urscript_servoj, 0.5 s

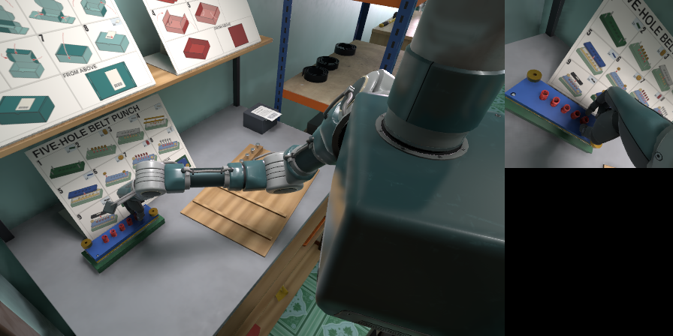R joints 26 24 -33 88 3 -73 53, 606 -170 70, 2 0 -100, 93 -36 2, 10, tips 15 29 124, 15 64 126, 6 44 73, -10 40 65, -22 39 57. Torso joints 813. Base. Camera 141 264 736, 20 -73 -66, -96 -29 3
servoj([0.4507, 0.4141, -0.5827, 1.5363, 0.0551, -1.2781, 0.9264])
rq_move(229)
set_thumb([0.015, 0.029, 0.124])
set_index([0.015, 0.064, 0.126])
set_middle([0.006, 0.044, 0.073])
set_ring([-0.010, 0.040, 0.065])
set_little([-0.022, 0.039, 0.057])
set_torso([0.813])
set_base([0.000, 0.000, 0.0000])

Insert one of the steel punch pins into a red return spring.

servoj([0.4112, 0.5186, -0.5429, 1.6699, 0.1255, -1.3387, 0.9139])
rq_move(216)
set_thumb([0.015, 0.026, 0.125])
set_index([0.014, 0.067, 0.126])
set_middle([0.006, 0.044, 0.075])
set_ring([-0.010, 0.040, 0.066])
set_little([-0.021, 0.039, 0.059])
